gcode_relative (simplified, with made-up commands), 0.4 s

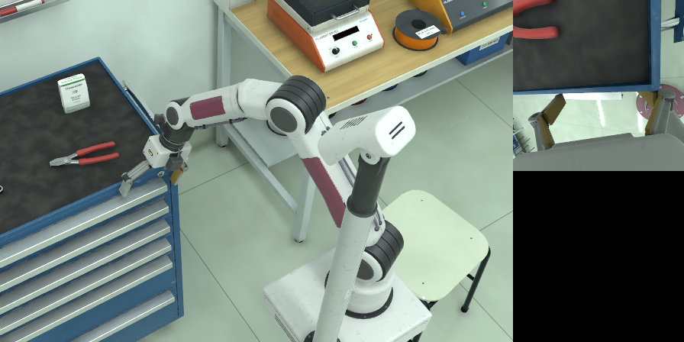R 525 303 75, 13 34 -93, 4 -94 -34, 144. Camera -554 776 1560, 51 -39 -77, -55 -83 5

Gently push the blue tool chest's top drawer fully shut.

G91 G1 X-17.9 Y-9.1 Z24.2 A0.0 B0.0 C0.0 S143.6
